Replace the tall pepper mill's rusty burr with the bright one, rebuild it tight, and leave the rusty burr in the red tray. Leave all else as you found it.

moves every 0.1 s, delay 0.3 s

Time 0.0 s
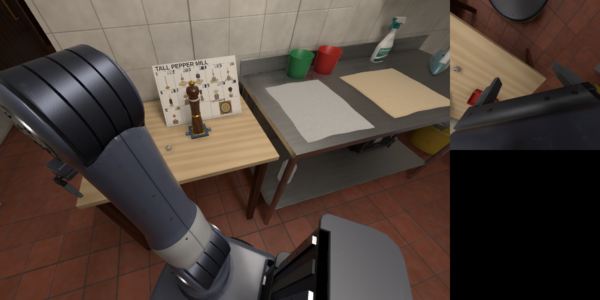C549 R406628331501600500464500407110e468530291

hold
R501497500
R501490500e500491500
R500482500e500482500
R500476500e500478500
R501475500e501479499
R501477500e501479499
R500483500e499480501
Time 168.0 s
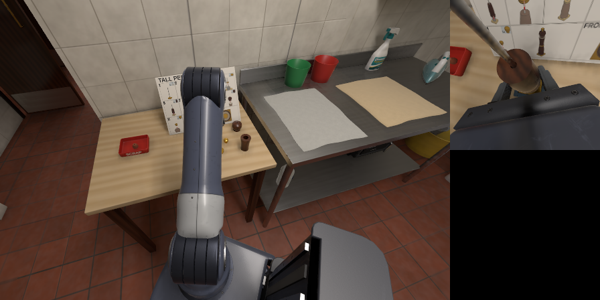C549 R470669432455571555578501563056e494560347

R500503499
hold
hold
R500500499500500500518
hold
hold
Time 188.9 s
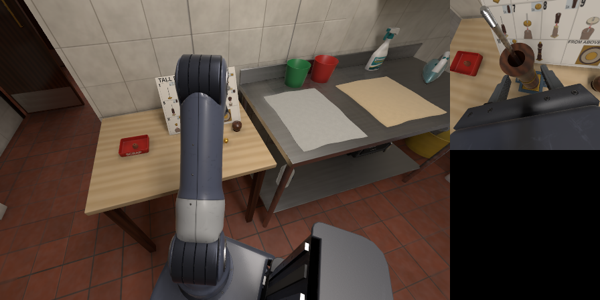C549 R474649427456570556578499563066e495548335

R501534464
R500539463
R500541462
R500537465
R500527474
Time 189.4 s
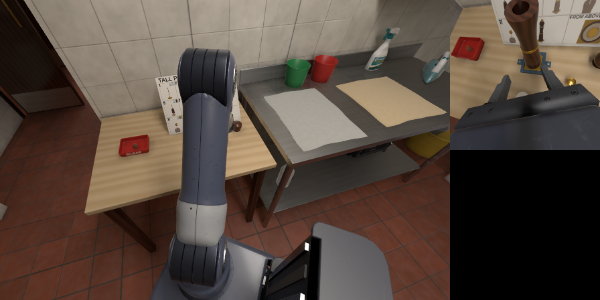C549 R479656410456571555578500563066e498545331

R499516484
R500507493
hold
hold
hold
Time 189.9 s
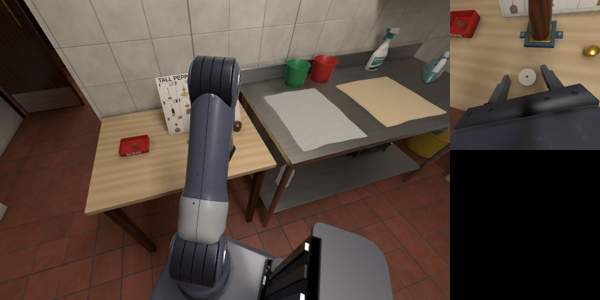C549 R479673394456571555578500562066e500551337

R497508502
R494517504
R493522506
R493522507
R495516505
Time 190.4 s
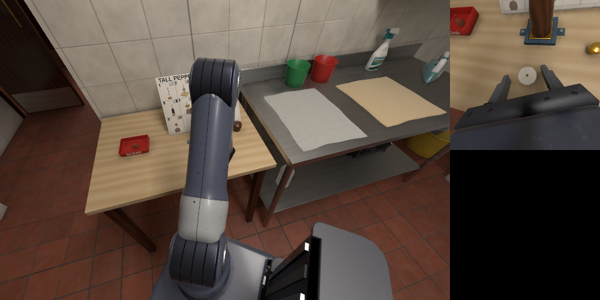C549 R478676394456571555578500563066e500552339

R498509502
hold
hold
hold
R499500500500500500460
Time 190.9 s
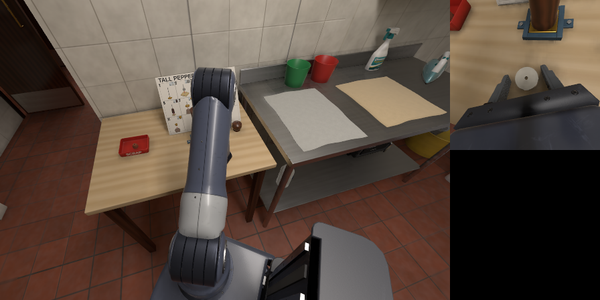C549 R476684397456571555578500563066e499560347

R499500500500500500460
R500500499500500500460
R500499499500500500460
R500499499500500500460
R500500500500500500490
R500500500500500500490
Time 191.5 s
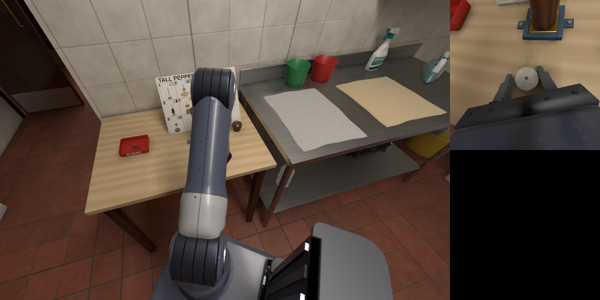C549 R476684397456571555578500563048e499561347

R500500499500500500490
hold
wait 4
R500490500
R500478501
R499466504
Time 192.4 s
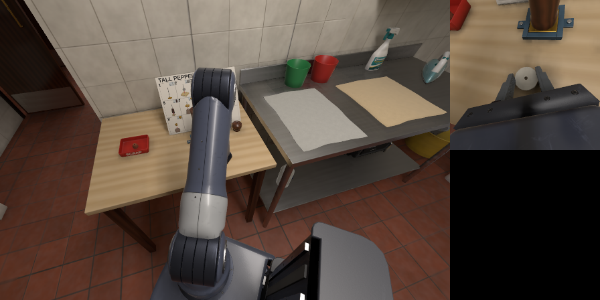C549 R476684397456571555578500563045e499561347

R498457507
R497453512
R497453516
R497453517
R497452518
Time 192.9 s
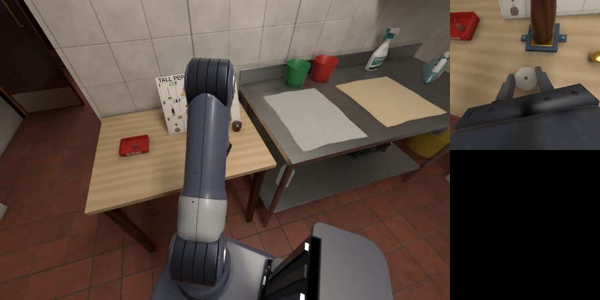C549 R475671399456571555578500562045e498550337

R497453518
R497454517
R497454516
R497453517
R497454517
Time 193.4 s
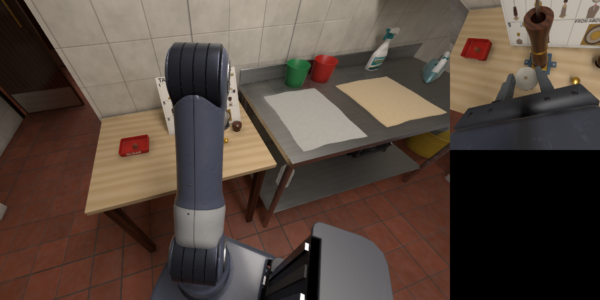C549 R474645408456571555578500563045e495539322

R497457516501500501500
R498466513
R498476509
R499487504500500500500
hold
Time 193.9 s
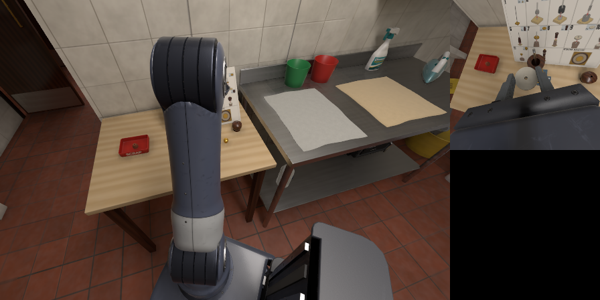C549 R473620418456571555578500563045e493534314

hold
hold
R498500509
R496501519
R495502524
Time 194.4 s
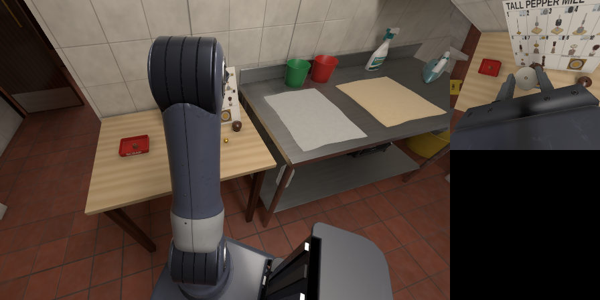C549 R472614420456570555578500563045e493534313

R495503524500500500500
R497506516
R499510508
R500511502
R500509500
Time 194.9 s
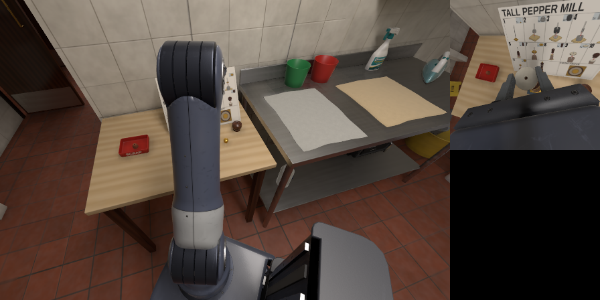C549 R470615431456571555578500563045e493538321

hold
R500501499
hold
hold
R500511499
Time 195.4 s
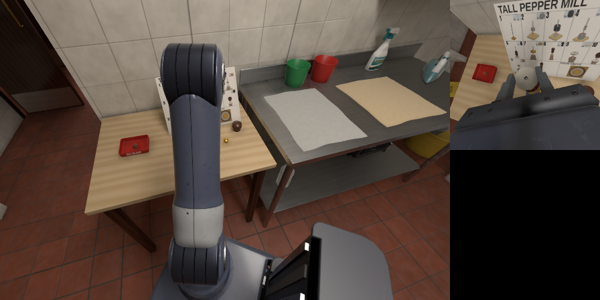C549 R470620432456571555578500563045e493540325

R500523499
R500529499
R500529499
R500521499
R500512499
R500505499
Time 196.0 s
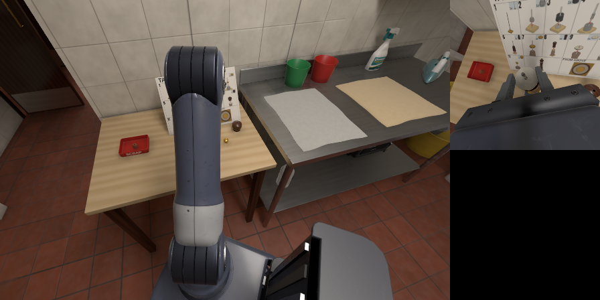C549 R470630432456571555578500563045e493542328

hold
hold
R500501499500500500521
hold
hold
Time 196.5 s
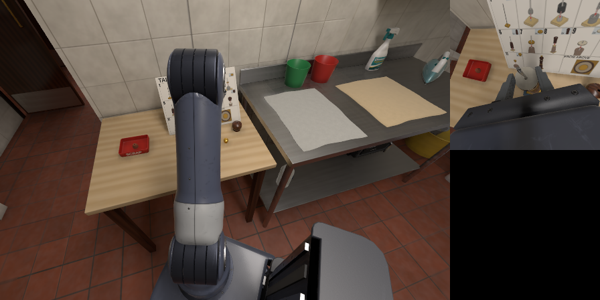C549 R470634432456571555578500563045e493544331

hold
hold
hold
R502496496
R508492490
R514490483
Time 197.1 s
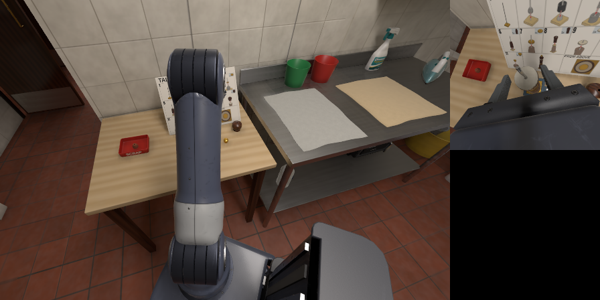C549 R470635432456571555578500563066e493544331

R519489480
R522494485
R523505496
R526516507499500500508
R530524516
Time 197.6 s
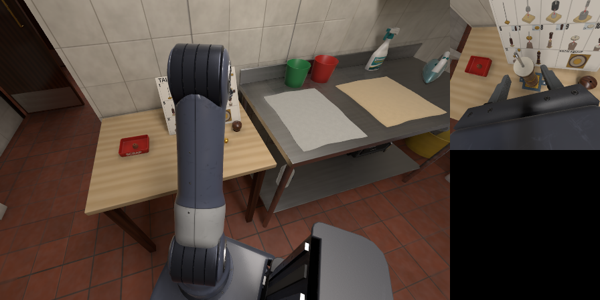C549 R477630425456570556578500563066e495540325

R533528519
R534529520
R534529520
R534529519
R534529519
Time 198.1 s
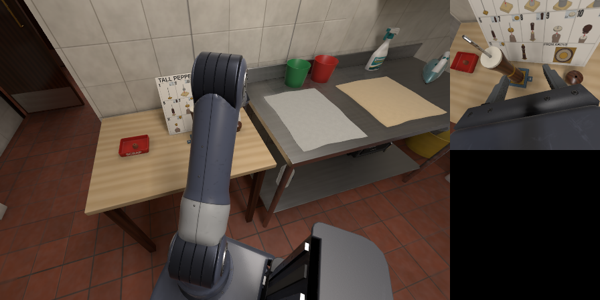C549 R493642431455571555578501563074e503547333

R534529520
R533529520
R533528519
R528524516
R521518511
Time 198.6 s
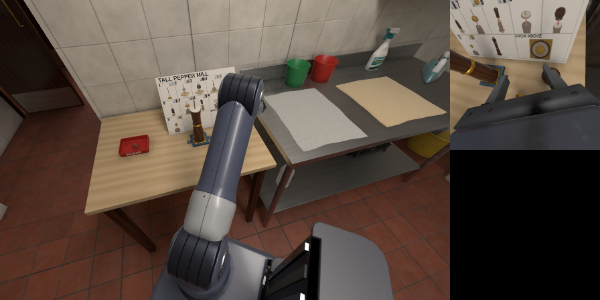C549 R513658442455571554578501563074e514564346

R512510507
R505503503
hold
R499499499
hold
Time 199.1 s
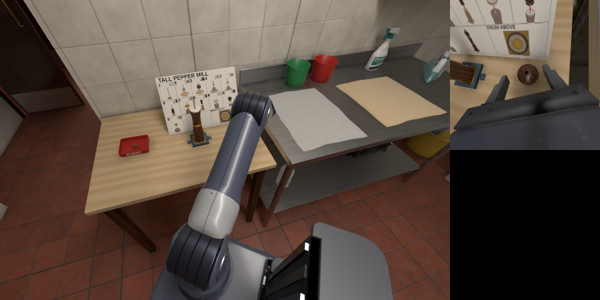C549 R524669449455571555578501563074e523580353

R498504501
R496513503501500499500
R495522505
R494526506
R494523505
R496514503
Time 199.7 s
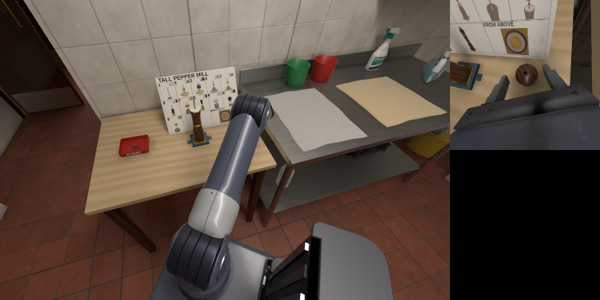C549 R523673450456571555578500563074e522582354

R498506501
hold
hold
R499498500500500500460
R499499500500500500460
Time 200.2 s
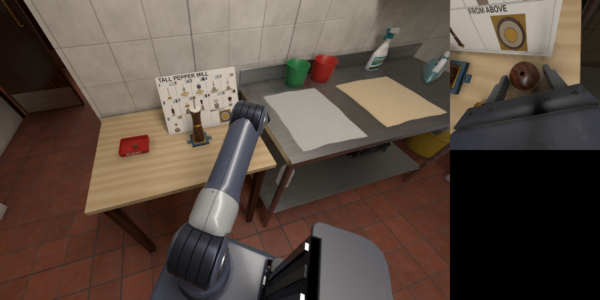C549 R522682453456571555578500563074e522590357

R499499499500500500460
R500499499500500500460
R500499499500500500460
R500499499500500500490
R499499499500500500490
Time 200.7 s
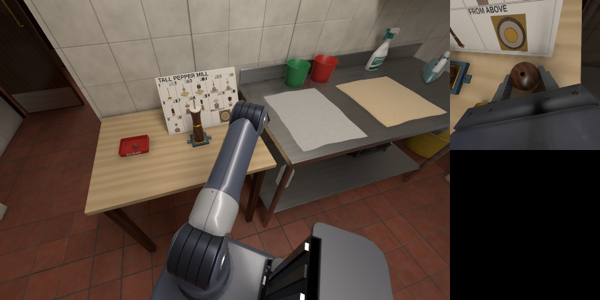C549 R521682453456571555578500563054e522590357

R499499499500500500490
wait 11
R499488499
R498476499
R494464496
R488456493
R482452490
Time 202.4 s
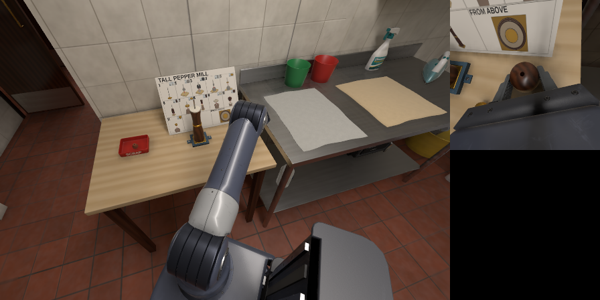C549 R521680452456571555578500563053e522589357

R478453488
R477454487
R476453487
R477454487
R477454487
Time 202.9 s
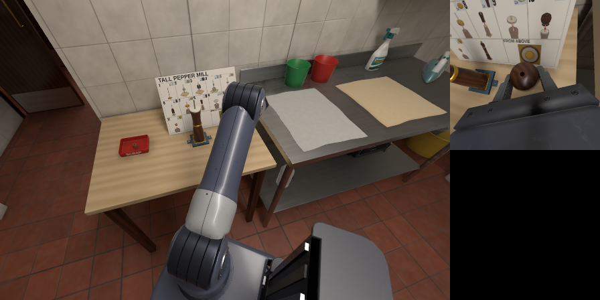C549 R514657449456571555578500562053e516570349

R477454486
R477455487
R477454487
R478456487
R482465490
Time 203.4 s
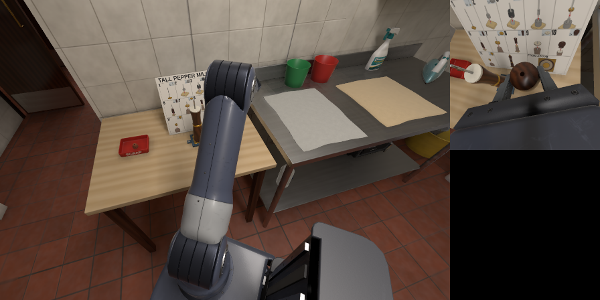C549 R502632442456571555578500563053e507552337

R487475493
R493487496
hold
hold
hold
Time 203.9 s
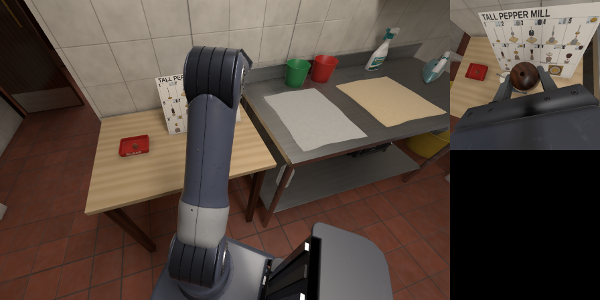C549 R491612437456571555578500563053e501542326

hold
R490500497
R479500495
R471499493
R468499493
R467500493
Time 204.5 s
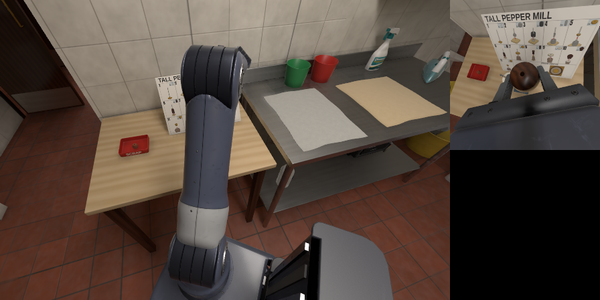C549 R489611436456571555578500563053e500541326

R470502493500500501500
R480506495
R490510497
R496511498
R499509499
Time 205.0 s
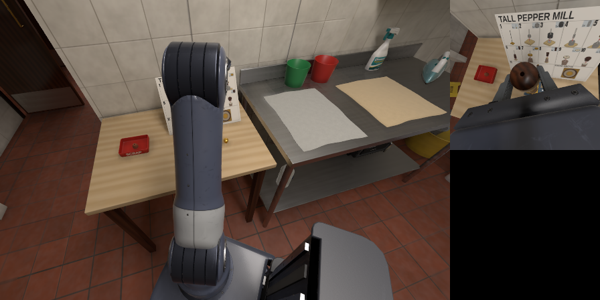C549 R473611433456571555578500563053e493539322

R500505499
hold
hold
hold
R500510499
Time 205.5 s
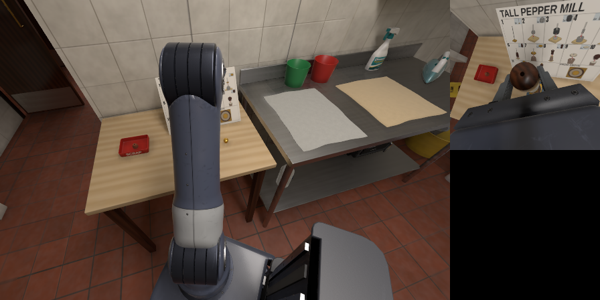C549 R470617432455571555578500563053e492539324

R500520499
R500526500
R500526500
R500519499
R500511499
